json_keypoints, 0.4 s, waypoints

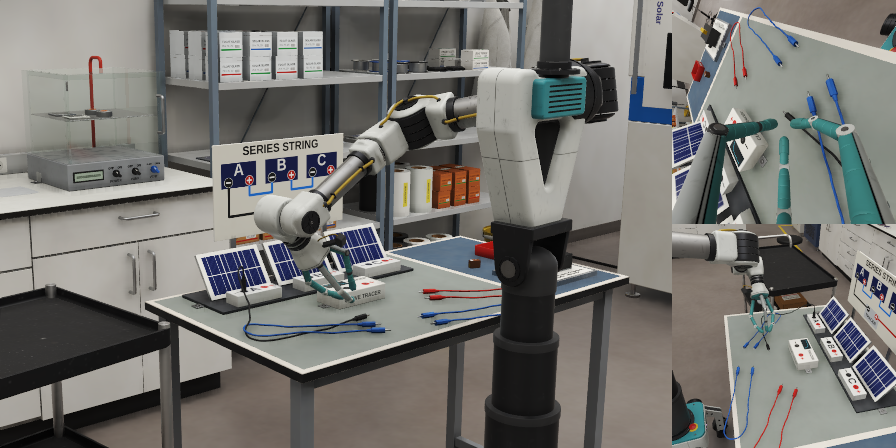R 484 -12 71, -1 -70 -71, 1 71 -70, 22, tips 0 -18 200, 15 9 199, -15 9 200. Base. Camera -960 1460 687, 69 -69 -22, -70 -71 1
{"arm": {"points": [485.8, 72.5, 156.8, 484.2, -26.8, 86.2, 484.7, 3.4, 56.4], "thumb": [0.0, -17.7, 199.7], "index": [15.1, 8.8, 199.5], "middle": [-15.2, 9.0, 199.6]}, "base": [0.0, 0.0, 0.000]}

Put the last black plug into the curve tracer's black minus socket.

{"arm": {"points": [484.6, 65.2, 119.8, 483.0, -34.1, 49.2, 483.5, -3.7, 19.4], "thumb": [0.0, -17.9, 199.7], "index": [15.0, 8.8, 199.5], "middle": [-15.6, 9.4, 199.9]}, "base": [0.0, 0.7, 0.000]}
